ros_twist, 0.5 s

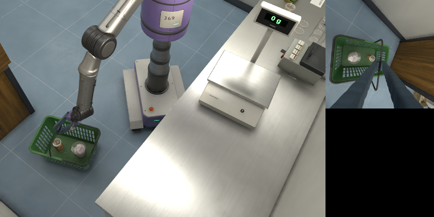R 388 -724 397, -22 -49 -84, -35 -77 54, 3. Camera 1296 -353 2116, -49 16 -86, 18 98 9

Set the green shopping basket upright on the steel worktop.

twist: {linear: {x: 0.011, y: 0.027, z: 0.041}, angular: {x: 0.00, y: 0.00, z: 0.00}}
gripper: {position: 0.000}
